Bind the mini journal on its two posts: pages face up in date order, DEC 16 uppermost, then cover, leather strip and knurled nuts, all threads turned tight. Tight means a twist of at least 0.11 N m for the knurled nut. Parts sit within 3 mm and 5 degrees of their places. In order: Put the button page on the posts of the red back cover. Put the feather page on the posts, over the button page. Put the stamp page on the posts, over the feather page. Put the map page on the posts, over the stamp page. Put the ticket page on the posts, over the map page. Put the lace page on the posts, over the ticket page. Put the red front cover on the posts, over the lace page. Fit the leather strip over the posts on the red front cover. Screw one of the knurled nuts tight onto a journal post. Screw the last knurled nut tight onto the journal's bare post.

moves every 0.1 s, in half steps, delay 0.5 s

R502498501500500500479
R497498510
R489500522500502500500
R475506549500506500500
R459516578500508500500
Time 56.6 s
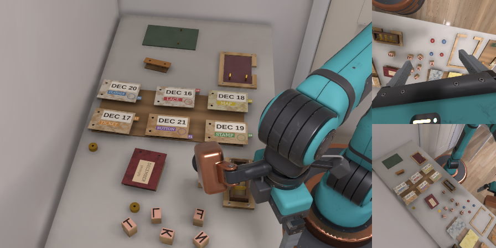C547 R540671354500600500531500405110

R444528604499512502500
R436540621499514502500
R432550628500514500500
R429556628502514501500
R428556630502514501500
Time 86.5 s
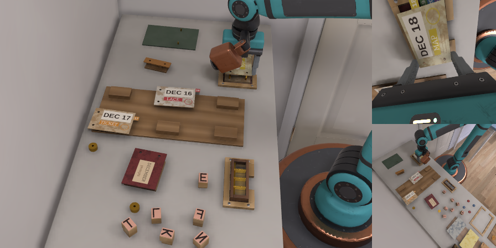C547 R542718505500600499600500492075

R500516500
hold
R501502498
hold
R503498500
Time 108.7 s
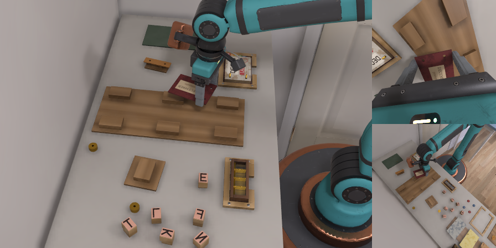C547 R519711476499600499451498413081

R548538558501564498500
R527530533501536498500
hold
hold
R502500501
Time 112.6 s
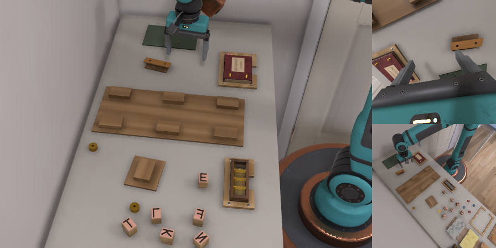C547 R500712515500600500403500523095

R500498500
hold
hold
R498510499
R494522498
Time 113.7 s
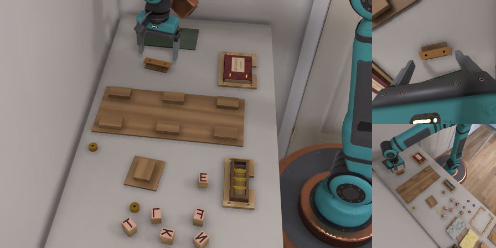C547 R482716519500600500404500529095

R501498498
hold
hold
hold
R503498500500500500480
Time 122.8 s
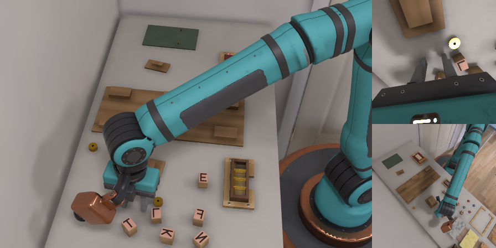C547 R475725393500600500598500479035

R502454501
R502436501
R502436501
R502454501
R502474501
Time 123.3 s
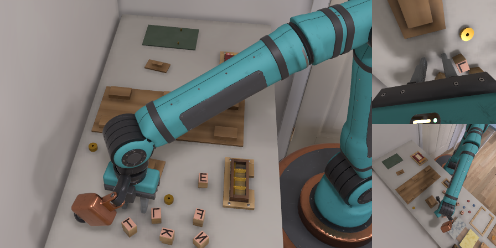C547 R475726393500600500598500479035

hold
hold
hold
R517498504
R536498510
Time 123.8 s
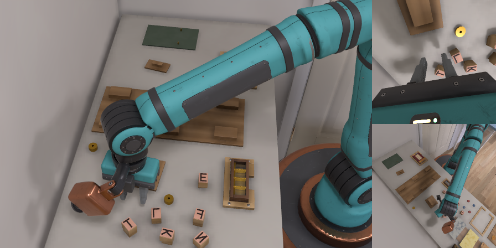C547 R475716393500600500598500479035

R571496521
R596498528
R598504530
R580514523
R548534514
R523552506
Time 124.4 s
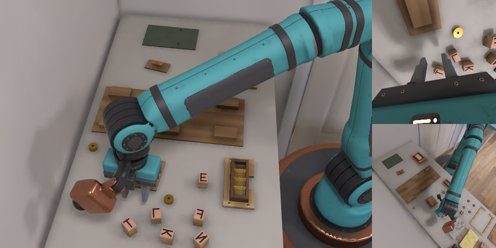C547 R477715393500600500598500479035

R507556504
R502546501
R502526501
hold
hold
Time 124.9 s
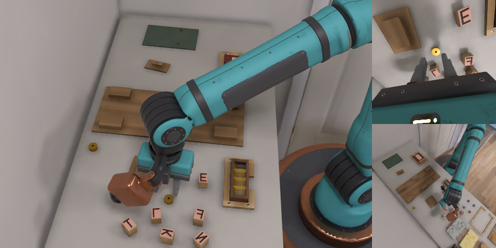C547 R494717398499600500598501479035

hold
R500496500500500500465
hold
hold
R503498500
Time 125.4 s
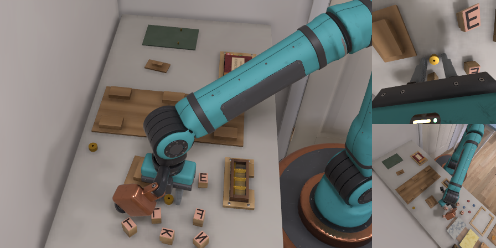C547 R495726399500600500598500479035

R503494500
R503478503
R505454507500498500500
R514430527500492500500
R527416552500486500500
R546430591500476500500
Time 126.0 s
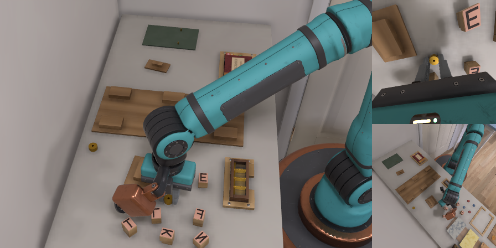C547 R495726399500600500598500479021

R563454621500470500500
R572480641500464500500
R577492648500462500500
R579496652500460500500
R579498652501460498500
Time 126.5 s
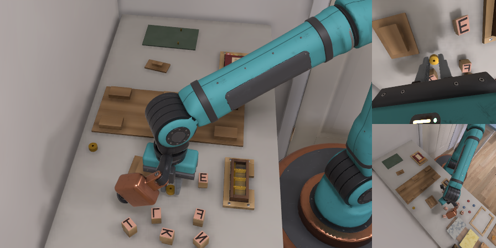C547 R496717402500600500598500483021

R579500652503460500500
R579500652503460500500
R580500653503460500500
R580498653503460500500
R580500653503460500500
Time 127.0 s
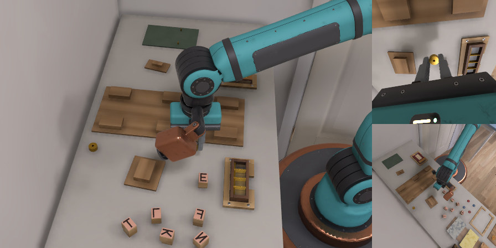C547 R510711429499600499600501507021

R579500652503460500500
R579500652504460498500
R577500651504460498500
R574512643504464498500
R567526626503468500500
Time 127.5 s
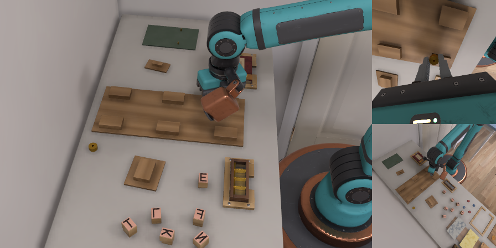C547 R526711461499600499593501536021

R548534592503478500500
R531532557501486498500
R514522527
hold
hold
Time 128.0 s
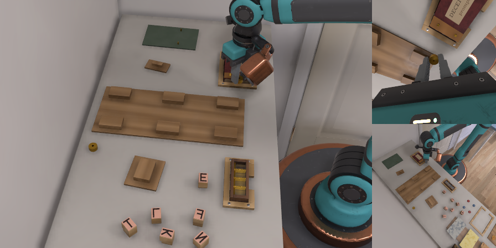C547 R542711492499600499579501561021

hold
hold
hold
hold
hold
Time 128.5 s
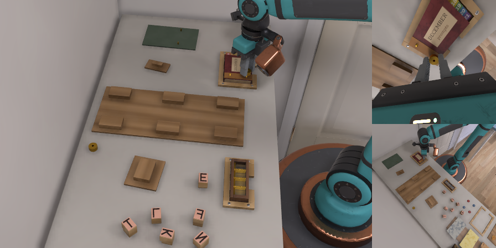C547 R548717504500600499572501569021

R501500498
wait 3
R503500500
R503502500
R503506500
R502508501
R500508500
R503508500500506500500
R503506500500544500500
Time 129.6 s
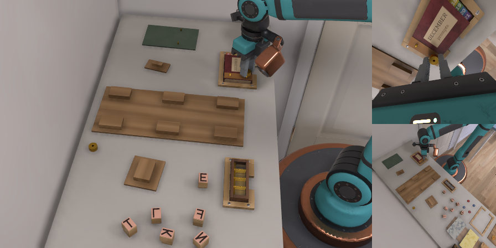C547 R548718504500600499573500569021

R503502500500588500500
R503502500500624500500
R503502500500638500500
R503502500500642500500
R503502500500642500500
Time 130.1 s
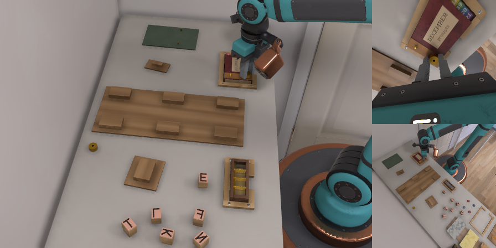C547 R548719504500600499574500568021

R502502501500642500500
R502502501500642500500
R500502500500644500500
R500502500500644500500
R500502500500642500500
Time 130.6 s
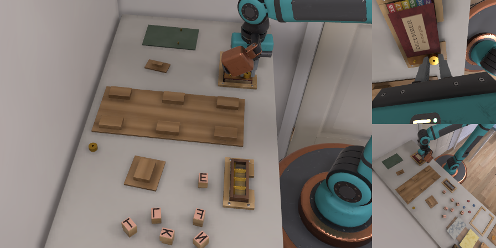C547 R548719504500600500599500487021

R502502501500642500500
R502502501500642500500
R502502501500642500500
R502502501500642500500
R502502501500642500500
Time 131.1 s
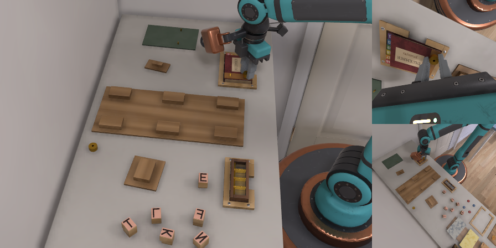C547 R548719504500600500541500409021

R502502501500642500500
R502502501500642500500
R502502501498642499500
R502502501498644499500
R502502501498644499500
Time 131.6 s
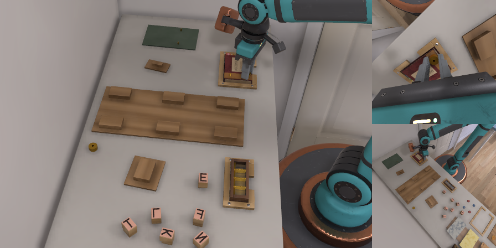C547 R548719504499600500444499417021

R502502501501642498500
R503502500500642497500
R503502500498642499500
R503502500498642499500
R503502500498642499500
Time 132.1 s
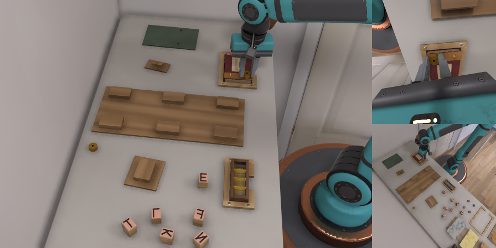C547 R548719504499600500400499505021

R502502501498642499500
R503502500498642499500
R503502500499622502500
R503502500499580502500
hold
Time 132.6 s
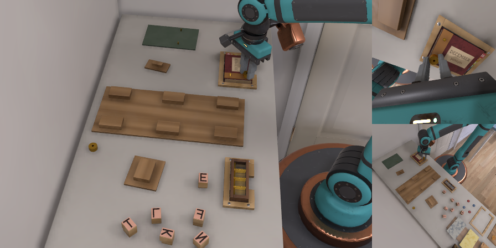C547 R548720504500600500452499587021

hold
hold
hold
R503500500498456499510
R503500500500410500508
